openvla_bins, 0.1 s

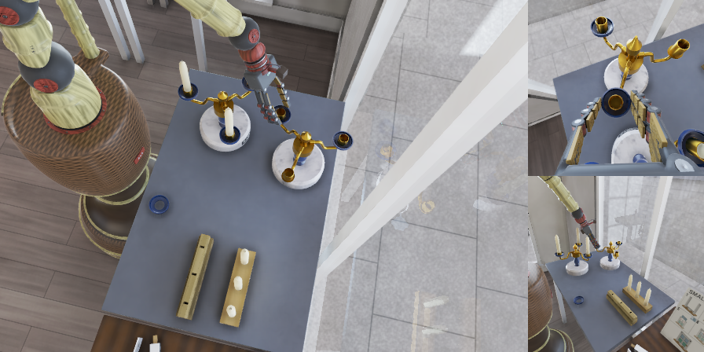R 47 -200 1240, 35 59 73, -54 77 -36, 61. Camera 1247, 5 -39 -92

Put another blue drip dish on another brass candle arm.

128 128 129 128 128 128 99
